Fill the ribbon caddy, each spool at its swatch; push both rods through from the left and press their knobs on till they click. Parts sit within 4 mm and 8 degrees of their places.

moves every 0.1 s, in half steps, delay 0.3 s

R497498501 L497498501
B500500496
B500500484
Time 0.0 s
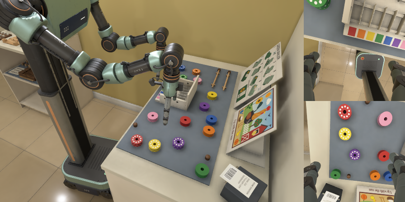C540 R521637397500600500523500597126t500425646i512574647m488574647e447606413 L515667514500600500477500403126t500575645i512426647m488426647e440627532

B500500468
B500500453
B500500441
B500500432
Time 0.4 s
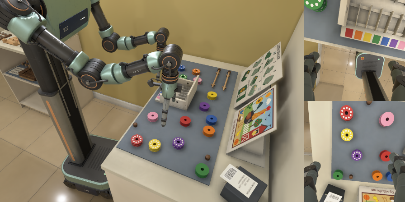C540 R517637392500600500528500596126t500425646i512574647m488574647e444606410 L517667509500600500472500404126t500575645i512426647m488426647e442627530

B500500428
B500500426
B500500431
B500500436
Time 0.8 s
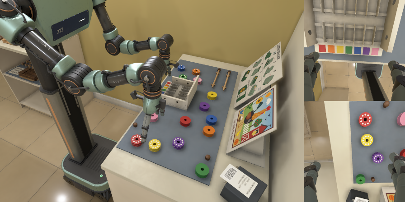C540 R498637368500600500545500589126t500425646i512574647m488574647e430606400 L520667483500600500455500411126t500575645i512426647m488426647e450627519

B500500449
B500500461
B500500478
hold
